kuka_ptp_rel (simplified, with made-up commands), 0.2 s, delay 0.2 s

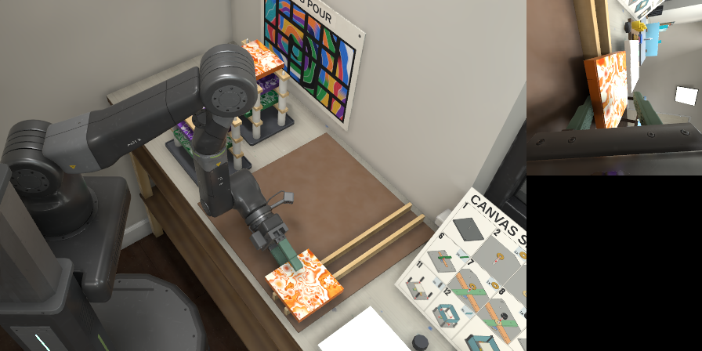R joints 85 73 106 -120 69 89, -39 -530 854, -76 -55 -34, -28 -20 94, 58. Torso joints 538. Base. Camera -627 -461 1919, 63 0 -78, 0 -100 0

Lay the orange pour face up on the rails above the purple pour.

PTP_REL {A1 0.06, A2 0.09, A3 0.05, A4 -0.24, A5 0.31, A6 0.52}
GRIP(51.8)
